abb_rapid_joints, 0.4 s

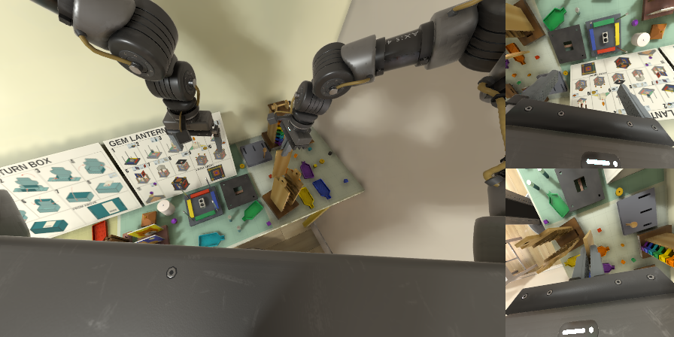R joints 111 16 -124 106 -47 16 71, 491 -88 240, -6 20 -98, 95 32 1, 5. L joints 133 17 -138 124 -42 18 -172, 440 181 310, 0 0 -100, 0 100 0, 110. Torso joints 828. Base. Camera 119 4 710, 53 3 -85, 5 -100 0
T_ROB_R: MoveAbsJ [111.0,15.9,-123.6,106.0,-46.7,16.0,71.4], vmax, fine, tool0;
T_ROB_R: g_MoveTo 5.0;
T_ROB_L: MoveAbsJ [132.8,16.7,-137.6,124.4,-42.2,17.8,-172.2], vmax, fine, tool0;
T_ROB_L: g_MoveTo 110.0;
Set_torso [828.4];
Set_base [0.0,0.0,0.0];

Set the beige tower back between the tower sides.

T_ROB_R: MoveAbsJ [110.5,13.2,-124.5,113.8,-44.7,13.0,62.4], vmax, fine, tool0;
T_ROB_R: g_MoveTo 0.0;
T_ROB_L: MoveAbsJ [132.6,16.7,-137.7,124.3,-42.2,17.7,-172.2], vmax, fine, tool0;
Set_base [-0.1,0.0,0.0];
